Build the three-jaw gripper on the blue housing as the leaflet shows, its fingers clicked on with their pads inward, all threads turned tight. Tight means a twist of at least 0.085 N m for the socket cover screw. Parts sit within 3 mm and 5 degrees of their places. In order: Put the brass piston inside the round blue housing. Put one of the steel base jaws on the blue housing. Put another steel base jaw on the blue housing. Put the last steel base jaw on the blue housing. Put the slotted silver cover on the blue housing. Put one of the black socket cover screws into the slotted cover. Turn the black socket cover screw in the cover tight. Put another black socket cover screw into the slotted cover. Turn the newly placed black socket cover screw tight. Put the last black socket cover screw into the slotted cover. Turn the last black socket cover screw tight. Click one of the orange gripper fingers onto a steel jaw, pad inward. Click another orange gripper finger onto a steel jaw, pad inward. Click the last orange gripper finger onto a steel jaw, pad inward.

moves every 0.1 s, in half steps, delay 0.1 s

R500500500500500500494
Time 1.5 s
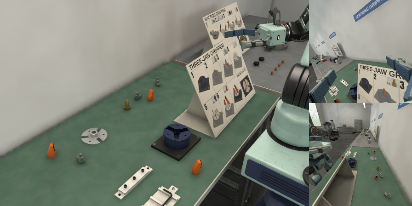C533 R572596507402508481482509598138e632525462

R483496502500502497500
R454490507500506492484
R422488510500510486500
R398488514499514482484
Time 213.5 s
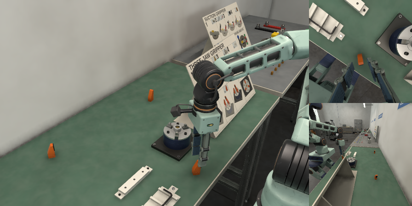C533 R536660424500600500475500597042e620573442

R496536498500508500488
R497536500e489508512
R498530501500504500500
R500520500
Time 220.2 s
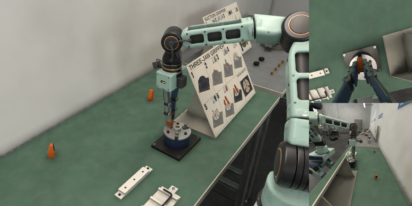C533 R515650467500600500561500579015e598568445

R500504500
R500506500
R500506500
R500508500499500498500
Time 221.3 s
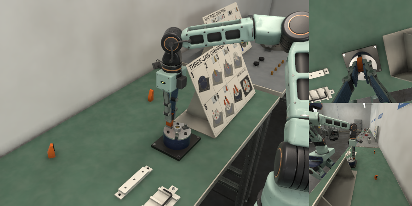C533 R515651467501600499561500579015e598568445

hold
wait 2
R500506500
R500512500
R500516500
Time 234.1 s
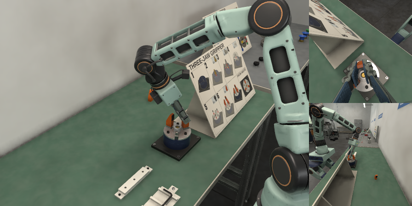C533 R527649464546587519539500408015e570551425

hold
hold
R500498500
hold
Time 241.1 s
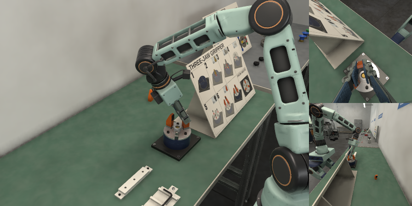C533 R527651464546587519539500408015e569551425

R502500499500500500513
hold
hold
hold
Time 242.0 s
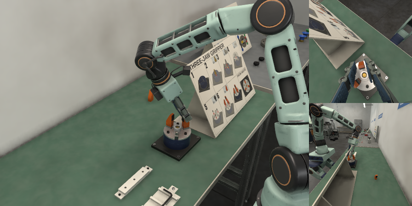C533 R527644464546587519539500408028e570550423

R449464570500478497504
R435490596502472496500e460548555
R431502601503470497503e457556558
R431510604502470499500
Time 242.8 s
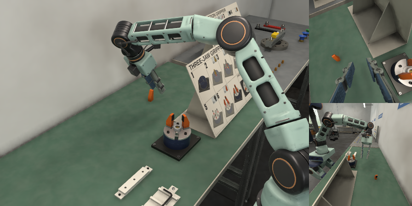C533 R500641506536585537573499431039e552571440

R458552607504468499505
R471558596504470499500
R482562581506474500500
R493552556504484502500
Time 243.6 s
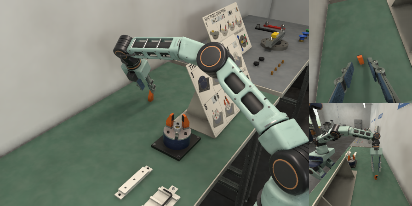C533 R493659531527584546587500450044e545590448

hold
R508522512502500499490
R514544522502500499486
R516548525
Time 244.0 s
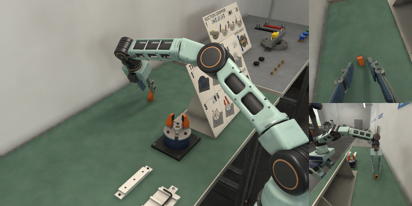C533 R494663533528584547587500450033e545592449

R514538520501500502500
R508522512
hold
R500502500
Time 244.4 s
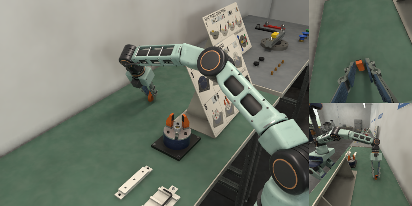C533 R496669536527584547587500450030e546594451

R500500500500500500470
hold
hold
hold
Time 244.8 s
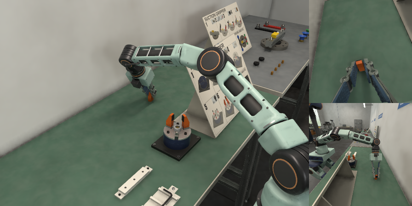C533 R496669536527584548587500450016e546594451

hold
hold
hold
hold
Re507504505
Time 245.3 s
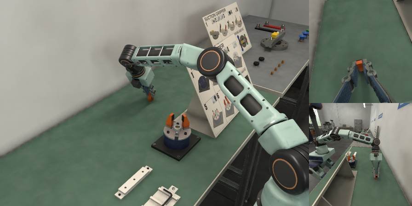C533 R496669536527584548587500450015e546594451

hold
Re511512509
R500494500
R501476502
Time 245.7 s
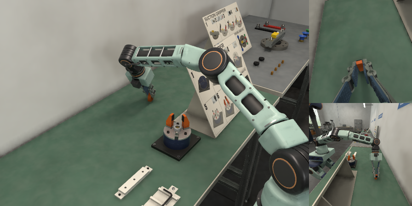C533 R496669536527584547587500450015e547596452

R500454500
R500446497
R501444492500498500500
R507444462500494500500
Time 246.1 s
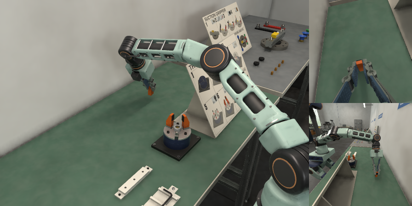C533 R496657536527584548587500451015e549591451

R515444429500490500500
R521450405499488498500
R521464395497488500500
R521472390497488500500
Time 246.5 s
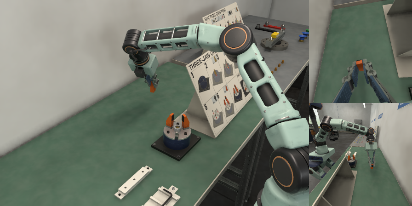C533 R499648520523583551591501458015e559576447

R524472390496488498500e552432456
R524474390496488498500e548438451
R524476390497488500500e543440442
R524476390497490500500e538442436
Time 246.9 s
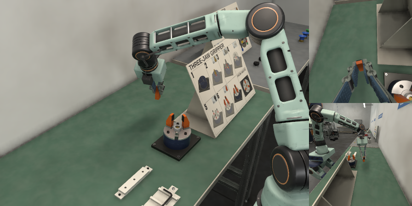C533 R505641493516583553595501469015e574555432

R527476390496490498500e537444429
R528476389496488498500e536446419
R529478396499488498500e538452415
R531482410499490498500e537462421
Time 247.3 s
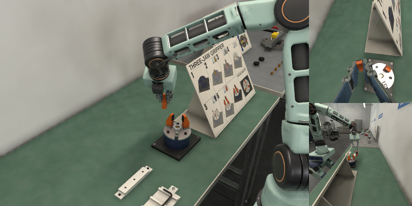C533 R510636471512583554597501477015e580546419

R533488424497492500500e536468422
R532502436497492500500e536480443
R531534453499492498500e524494479
R526558475499494498500e506500498
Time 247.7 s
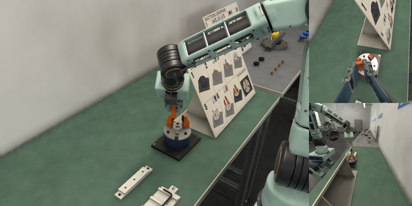C533 R518636455508583555599501484015e588539402

R512554490497496500500e493500504
R503538495
R500522497
R500510500
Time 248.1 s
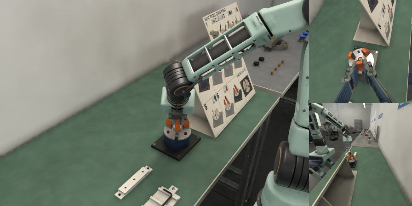C533 R520646453508584554599500486015e587539402

hold
hold
hold
R498502501
R498506501
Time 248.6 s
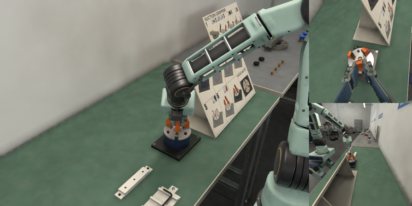C533 R520647453508584554599500486015e587539403

R497508500
R499510498
R500510500
R501510502
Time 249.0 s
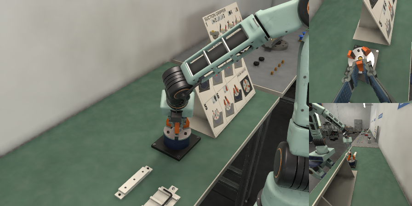C533 R520649453508584554599500486015e585539404

R501512502
R500512500
R500510500
R500510500
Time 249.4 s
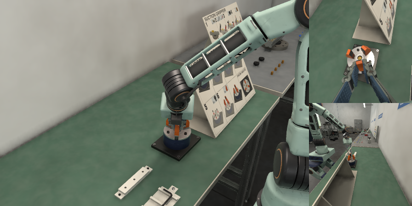C533 R520651453507584554599500486015e585540406

R500512500
R498500501
R500500500
hold
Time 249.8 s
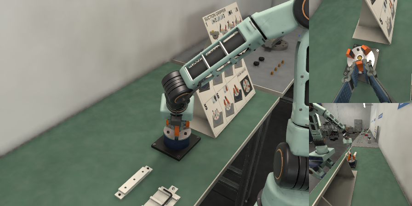C533 R520651453508584554599500486015e584540406

hold
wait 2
R500500500
R500502500
R500504500
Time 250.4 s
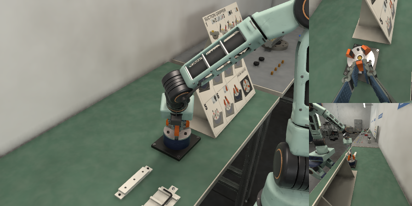C533 R520651453507584554599500486015e584540406

hold
hold
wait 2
R501502502
R501498502
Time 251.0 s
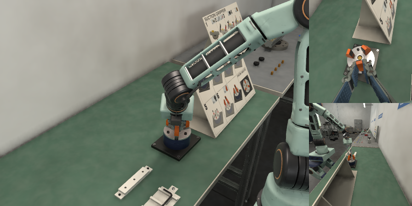C533 R520651453508584554599500486015e584540406

R500494500
R500492500
hold
hold
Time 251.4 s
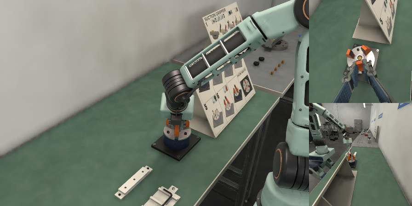C533 R520651453507584554599500486015e585540405

R502500499500500500500
hold
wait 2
R500500500
hold
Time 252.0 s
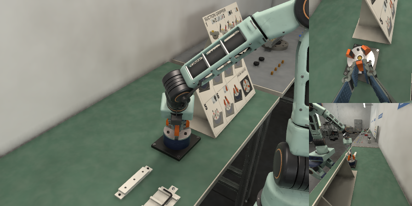C533 R520651453507584554599500486015e585540405

hold
hold
R500500500500500500513
hold
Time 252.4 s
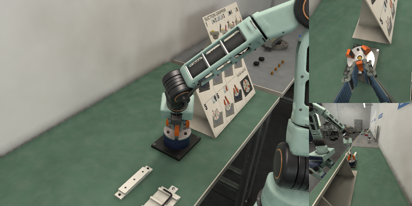C533 R520651453507584554599500486015e585540406

hold
hold
hold
hold
R500468500
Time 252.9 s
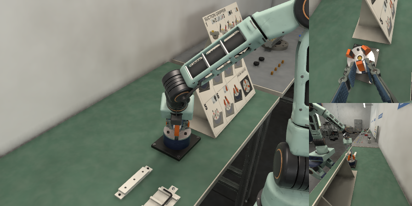C533 R520651453507584554599500486028e585540406

R502440496502502499515e521484451
R513440484e541494480
R523450475500500500500e564508516
R531450468500500500523
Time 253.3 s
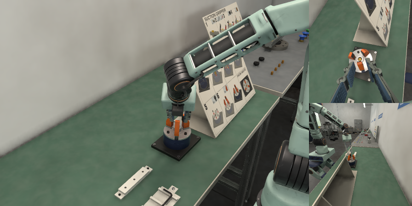C533 R521640451508584554599500486039e590538400

R534446460
R537446457500500500511
R535458464
R526476475
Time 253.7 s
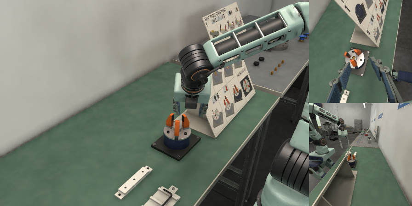C533 R530628442506584554599501486060e610544409

R510492487
R502498496
hold
hold
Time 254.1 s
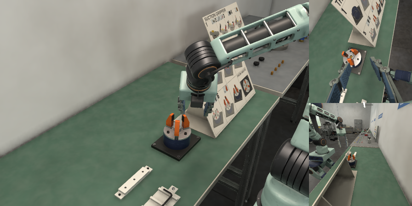C533 R531626440507584554599501486060e611545409

hold
hold
hold
hold
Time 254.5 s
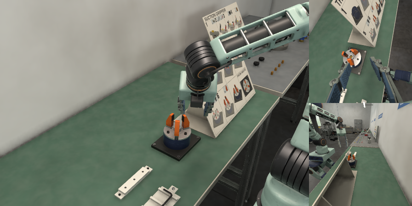C533 R531626440507584554599500486060e611545409

hold
hold
hold
hold
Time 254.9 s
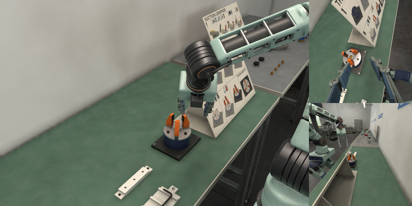C533 R531626440507584554599500486060e611545409

done
